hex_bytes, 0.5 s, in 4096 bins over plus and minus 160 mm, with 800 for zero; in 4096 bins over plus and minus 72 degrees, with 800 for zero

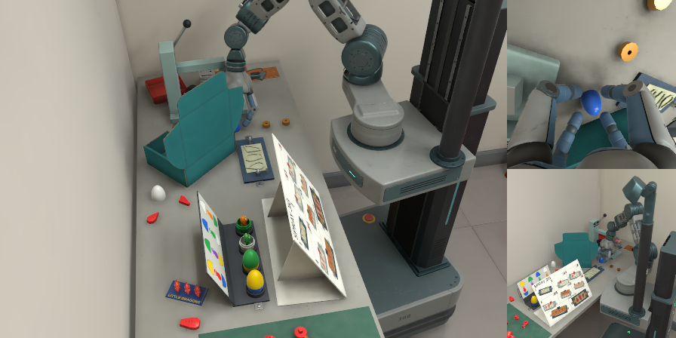R -103 997 1333, -8 94 -33, -22 -34 -91, 51, tips 0 -35 157, 35 0 158, 0 35 157, -35 0 157. Base. Camera 1026, -3 67 74, 100 4 0

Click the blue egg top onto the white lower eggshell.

7FE85071181B7FB7F0AD0800800800800800800800800800800800800800800800
